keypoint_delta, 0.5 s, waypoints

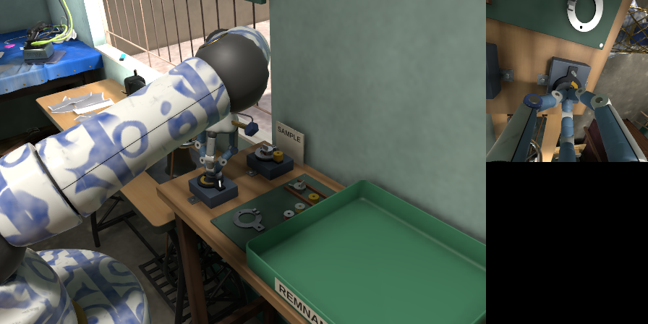R -91 523 827, -16 98 -13, -92 -19 -34, 0, tips 0 -7 146, 7 4 146, -6 4 146. Base. Camera 588, -3 53 85, 100 5 0

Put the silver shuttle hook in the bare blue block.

R494508501504500501495498499t500511494i485491490m515491490 B500500500
